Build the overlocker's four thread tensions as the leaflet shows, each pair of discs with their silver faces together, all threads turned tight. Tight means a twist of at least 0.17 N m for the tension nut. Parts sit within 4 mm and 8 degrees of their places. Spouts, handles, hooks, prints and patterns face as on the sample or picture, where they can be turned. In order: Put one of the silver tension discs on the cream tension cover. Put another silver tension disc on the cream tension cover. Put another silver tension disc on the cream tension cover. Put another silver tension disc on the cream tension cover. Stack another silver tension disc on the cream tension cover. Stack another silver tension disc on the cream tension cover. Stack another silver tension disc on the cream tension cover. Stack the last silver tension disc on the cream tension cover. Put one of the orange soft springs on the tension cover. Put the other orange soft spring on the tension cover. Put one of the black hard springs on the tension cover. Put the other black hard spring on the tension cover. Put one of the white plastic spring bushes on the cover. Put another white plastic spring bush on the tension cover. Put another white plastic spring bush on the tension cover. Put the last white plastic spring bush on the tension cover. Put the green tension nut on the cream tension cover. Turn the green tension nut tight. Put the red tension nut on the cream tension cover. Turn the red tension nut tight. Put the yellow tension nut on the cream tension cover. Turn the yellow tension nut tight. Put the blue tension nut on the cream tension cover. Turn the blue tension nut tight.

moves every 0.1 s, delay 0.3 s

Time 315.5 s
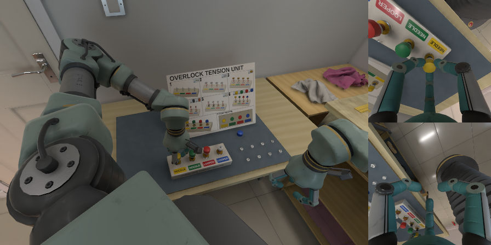C547 R582631302500600500436500423036t500474632i523513633m477513633e617555243 L495642338500600500480500402021t500518646i516491646m483490646e433553354 E547546

Lt500503500m497497500
Li502498500m498498500
Li503498500
Lt500501500m499499500
Lt500501500
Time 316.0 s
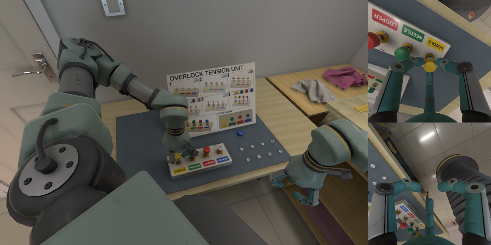C547 R582631302500600500436500423036t500474632i523513633m477513633e617555243 L495642338501600499468500405029t500523646i520490647m481489646e433553354 E547546

Lt500501500m499500500
L499498497
Lt500501501
hold
L500499499
hold
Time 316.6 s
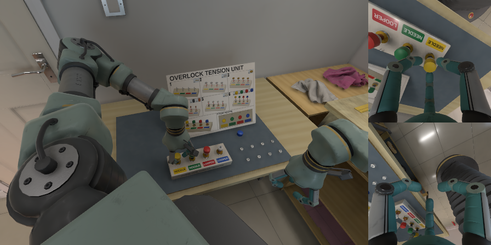C547 R582631302500600500436500423036t500474632i523513633m477513633e617555243 L495642338501600499468499405034t500525646i522488647m479488646e433553354 E547546

hold
L500498499500486501500
L500498499500471501500
L500498498500453500500
L500499498501443500500
L500499498501436500500
L500499499501434500500
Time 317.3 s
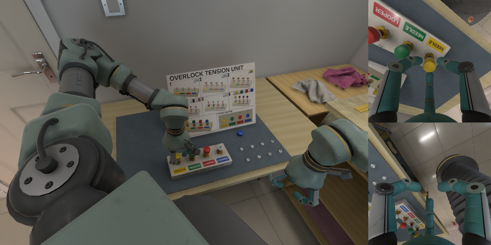C547 R582631302500600500436500423036t500474632i523513633m477513633e617555243 L495641338500600499489499401034t500525647i522488647m478488646e432554354 E547546

L500498499500433500500
L500498499500433500500
L500498499500432500500
L500499499500432500500e500503500
L500499499501433500500
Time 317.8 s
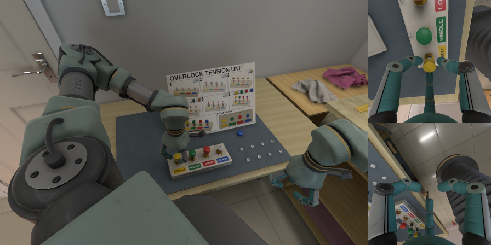C547 R582631302500600500436500423036t500474632i523513633m477513633e617555243 L495641338500600500569500427034t500525647i522488647m478488646e431557353 E547546

L500498498501433500500
L500498498500433500500
L500498498500433500500
L500499499500433500500
L500499499500433500500
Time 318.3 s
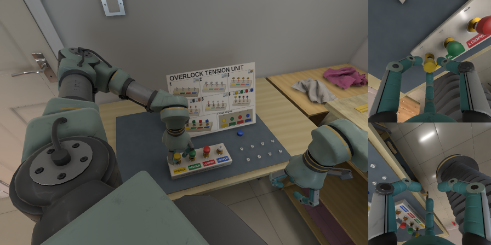C547 R582630302500600500436500423036t500474632i523513633m477513633e617555243 L495641338500600500595500532034t500525647i522488647m478488646e430559352 E547546

L500499499500433500500
L500498499500433500500e501502500
L500498498500432500500
L500498498500432500500
L500499498500433500500
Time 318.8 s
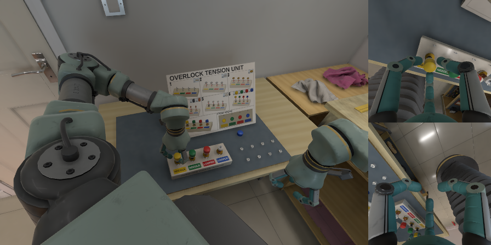C547 R582630302500600500436500423036t500474632i523513633m477513633e617555243 L495641338500600500532500595034t500525647i522488647m478488646e429562352 E547546

L500499499500433501500
L500499499500433501500
L500498499500434500500t500495500i495502500m503501501
L500498499500442500500t500494500m504502501
L499498499500453500500t500494500i495503500m504502500e500502499
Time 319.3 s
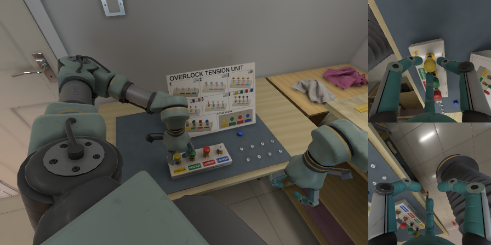C547 R582631302500600500436500423036t500474632i523513633m477513633e617555243 L495641338500600500435500576034t500525647i522488647m478488646e428563351 E547546

L500499499500471500500t500494500i495503500m505503500
L500499498501486500500t500499499i495503499m505503499
L500500498t500494497i492504496m507505496
L500500498500502500500t500484492i480511488m518511489
L500500498500514500500t500475486i471516479m528516479
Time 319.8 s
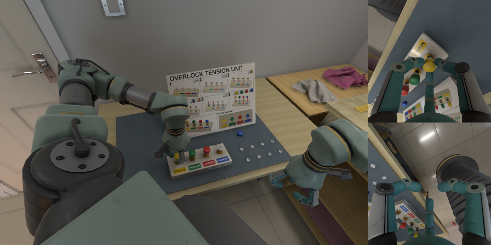C547 R582631302500600500436500423036t500474632i523513633m477513633e617556243 L495642338500600499400500503024t500519648i518490648m482489647e428566351 E547546

L500499499500528500500t500474485i470517478m530517478
L500498499500545500500t500476486
L501498499500558500500
L501498498500565500500e504492504
L501498498500567499500i471516479
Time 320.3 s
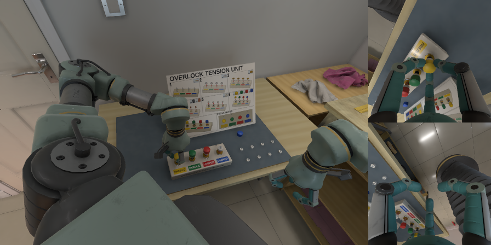C547 R582631302500600500436500423036t500474632i523513633m477513633e617556243 L495642338499600500403500522019t500517646i516492646m484490646e428565351 E547546

L501498498500567499500
L500498498500567500500
L500498498500567500500
L500498497500568500500
L500498497500568500500
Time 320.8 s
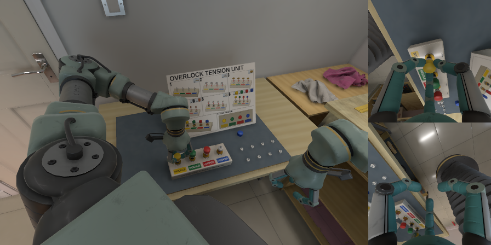C547 R582631302500600500436500423036t500474632i523513633m477513633e617555243 L495642338500600500464500593019t500517646i516492646m484490646e429562351 E547546

L500498497500567500500
L500498497500567500500e504492503
L500498497500567500500
L499498497500568500500i470515479m528518479
L499498498500567500500
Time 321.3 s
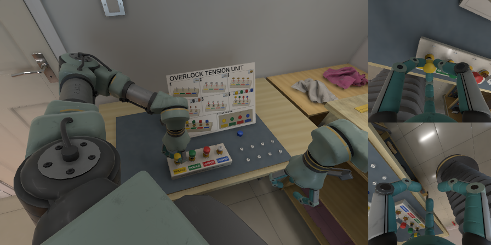C547 R582631302500600500436500423036t500474632i523513633m477513633e617555243 L495642338500600501561499579019t500517646i516492646m484490646e430561352 E547546

L499498498500567500500
L499498498500567501500
L499498498500567501500
L499498498500567501500
L499498498500567500500e503493502
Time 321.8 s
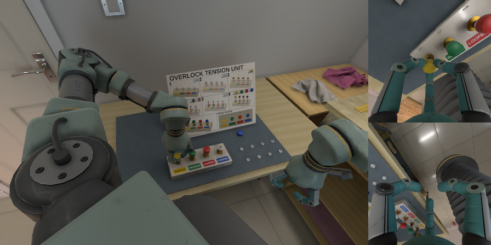C547 R582630302500600500436500423036t500474632i523513633m477513633e617555243 L495642338501600500599499488019t500517646i515492646m484491646e430558352 E547546

L499498498500567500500
L499498499500567500500
L499498499500566500500
L499498499500559500500e505492503
L499497499500548500500t500482490i476511485m523514485
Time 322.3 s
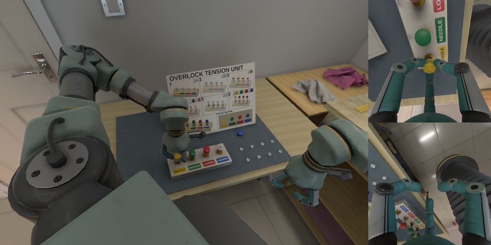C547 R582631302500600500436500423036t500474632i523513633m477513633e616556243 L495643338501600500541500409019t500517646i515492646m484491646e432557353 E547546

L499497499500529500500t500494497i491504496m508505496
L499497499501514500500t500501500i501500500m499500500
Lt500502500i502499500m498499500
Lt500503500i502499500m498499500
Lt500503500i502498500m497498500
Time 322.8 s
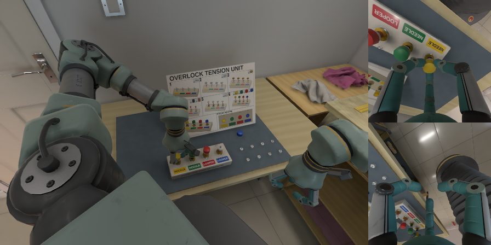C547 R582631302500600500436500424036t500474632i523513633m477513633e616555243 L495642338500600499471499404020t500518646i516491646m484490646e432554354 E547546

L500498499t500505500i504497500m496498500
Lm497498500
hold
hold
hold
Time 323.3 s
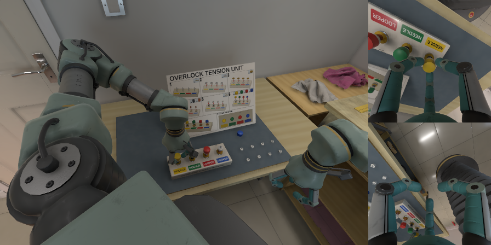C547 R582631302500600500436500423036t500474632i523513633m477513633e617555243 L495642338500600500468500405030t500523646i520489647m480488646e433554354 E547546

hold
L500498499500486500500
L500498499500471500500
L500499498500453500500
L500499498500442500500
L500499498500436500500
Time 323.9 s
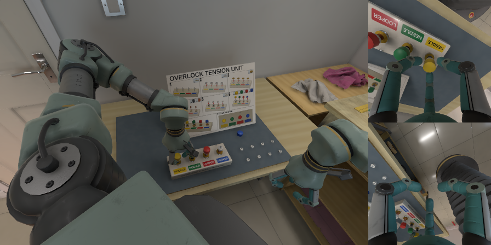C547 R582631302500600500436500423036t500474632i523513633m477513633e617555243 L495642338500600500471500404035t500525646i523487647m478487646e432554354 E547546

L500498499500434500500
L500498499500433500500e500503500
L500498499500433500500
L500498499500432500500
L499499498500432500500
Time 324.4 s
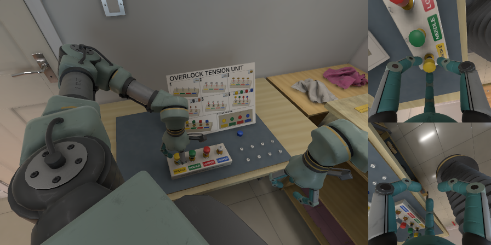C547 R582631302500600500436500423036t500474632i523513633m477513633e617555243 L495642338500600500561500421035t500525646i523487647m478487646e431557353 E547546

L499499499500433500500
L500499498500433500500
L500498499500433500500
L500498498500433500500e502502500
L500498499500433500500
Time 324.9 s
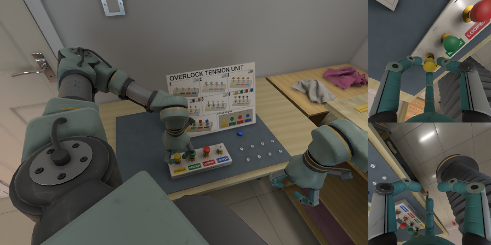C547 R582630302500600500436500423036t500474632i523513633m477513633e617555243 L495642338500600500600500502035t500525646i523487647m478487646e430559352 E547546

L500498499500433501500
L500499499500433501500
L500499498500433501500
L500499498501433500500
L500499498501432500500
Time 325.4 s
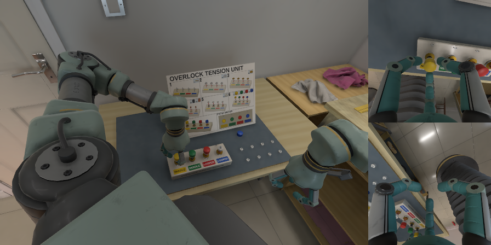C547 R582631302500600500436500423036t500474632i523513633m477513633e617556243 L495642338500600500551500586035t500525646i523487647m478487646e429561352 E547546

L500498499500432500500
L500498499500433500500e501503500
L500498499500433500500
L500499499500434500500t500497500i496502500m503502500
L500499498500442500500t500496500m504502500
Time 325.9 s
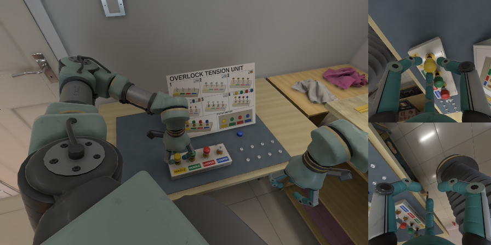C547 R582631302500600500436500423036t500474632i523513633m477513633e617556243 L495642338500600500452500588035t500525646i523487647m478487646e429564351 E547546

L500499499500453500500i495503500m504502500
L500499499500471500500t500496500i495503500m504502500
L500499499500486500500t500496500i495503500m504503500
Lt500496501i499500500m500501500
L500500499500502500500t500496498i493504496m506504497
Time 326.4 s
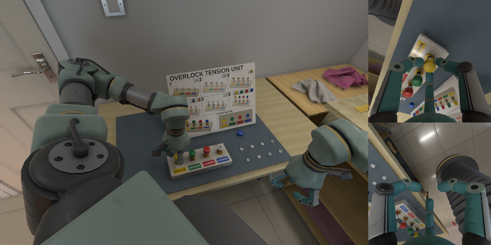C547 R582631302500600500436500423036t500474632i523513633m477513633e617555243 L495642338500600500401500514028t500522646i519489647m481489646e428565351 E547546

L500500499500514500500t500487493i481511488m518511489
L500500499501528500500t500478487i471516480m528517481
L500498499501545500500t500477487i470517478m529517479
L499498499501557500500e504495502
L499498499500565500500
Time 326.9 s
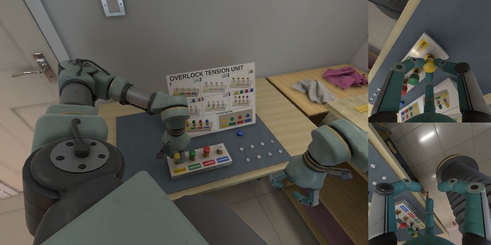C547 R582631302500600500436500423036t500474632i523513633m477513633e617555243 L495642338500600499400500506022t500519646i516491646m484490646e428565351 E547546

L500497499500567500500
L500497499500567500500i472518479
L500497499500567500500
L500497499500567500500e504493503
L500498499501568500500
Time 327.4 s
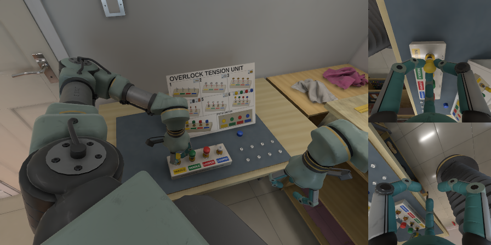C547 R582631302500600500436500423036t500474632i523513633m477513633e616556243 L495643338500600500438500578019t500518645i515491645m485490645e429564351 E547546

L500497498501568499500
L500497498500567499500
L500497499500567500500
L500497499500567500500
L500497498500567500500e504492503
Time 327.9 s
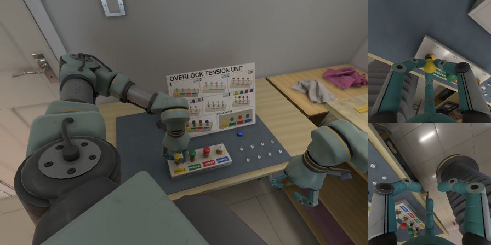C547 R582631302500600500436500423036t500474632i523513633m477513633e617556243 L495643338500600500535500594019t500518646i515491645m485490645e430562352 E547546

L500498498500567500500
L500498498500568500500
L500497498500568500500
L500497498500567500500
L500497498500567500500
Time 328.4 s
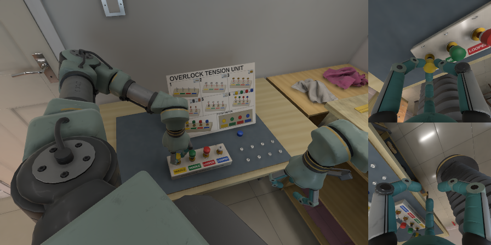C547 R582631302500600500436500423036t500474632i523513633m477513633e617555243 L495642338500600500600500509019t500518645i515491645m485490645e431559353 E547546

L500497498500567500500e504494502
L500498498500567500500
L500497498500567500500
L500497498499566500500t500477487i472518480m527517480e505491503
L500497498499559500500
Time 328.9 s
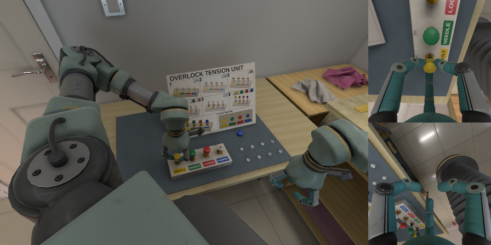C547 R582631302500600500436500423036t500474632i523513633m477513633e617555243 L495642338500600500567500425019t500518645i515491645m485490645e431557353 E547546

L499497498500547500500t500483490i478514486m521514486
L499497498500529500500t500494497i492505496m508505496
L499497498500514500500t500501500i501500500m499500500
Lt500502500i502499500m498499500
Lt500503500i502499500m498499500
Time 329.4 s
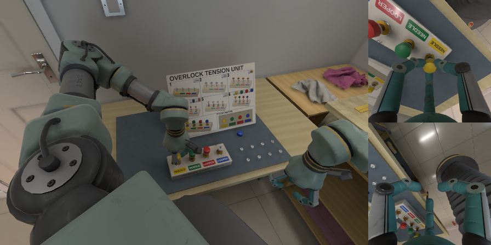C547 R582631302500600500436500423036t500474632i523513633m477513633e617555243 L495643338500600500480500402020t500518645i515491646m485490645e433554354 E547546

Lt500503500i502499500m498499500
L500498499t500502500
Li501500499
hold
Lt500501500i502499500m498499500
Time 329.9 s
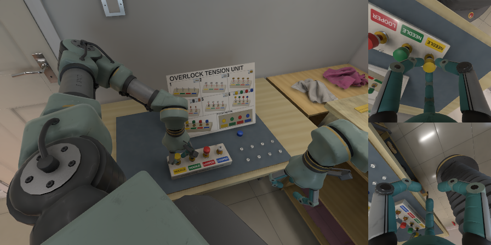C547 R582631302500600500436500423036t500474632i523513633m477513633e617555243 L495642338500600499468499405028t500522646i519488646m482488646e432554354 E547546

Lt500502500
Lt500502501i502499501m498499500
hold
Lm498500500
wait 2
L500499498500486500500
L500499498500471500500
L500498498500453500500
L500498499501443500500
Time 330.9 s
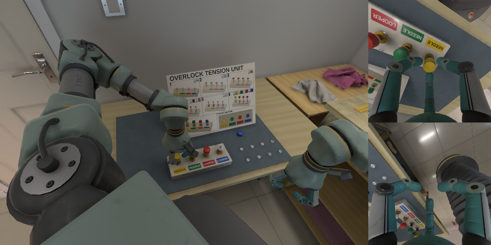C547 R582631302500600500436500423036t500474632i523513633m477513633e617555243 L495642338500600499472499404034t500525647i521487646m478487646e433554354 E547546

L500498499500436500500
L500499499500434500500e499503500
L500498499500433500500
L500498499500433500500
L500498498500432500500
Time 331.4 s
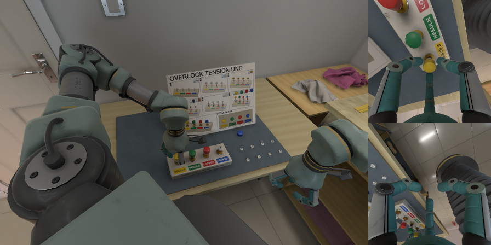C547 R582631302500600500436500423036t500474632i523513633m477513633e617555243 L495642338501600500544499410034t500525647i521487646m478487646e431556353 E547546

L499499498500432500500
L499499498500433501500
L500499499500433501500
L500498499500433500500
L500498499501433500500e500503500
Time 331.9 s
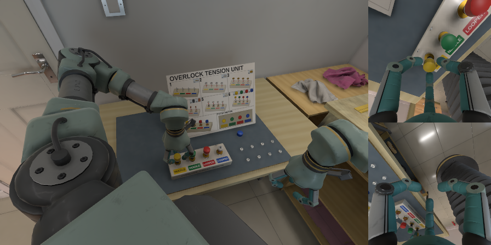C547 R582631302500600500436500423036t500474632i523513633m477513633e617555243 L495642338500600500600500501034t500525647i521487646m478487646e430559352 E547546

L500498498501433500500
L500499498500433500500
L500499498500432500500
L500499499500432500500
L500498499500433500500
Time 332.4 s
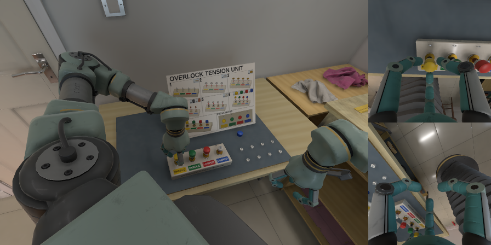C547 R582631302500600500436500423036t500474632i523513633m477513633e617556243 L495642338500600501559500581034t500525647i521487646m478487646e430561352 E547546

L500498499500433500500e501503500
L500498499500433500500
L500499499500433500500
L500499499500433500500
L500499499500434500500t500495500i497502500m503502500
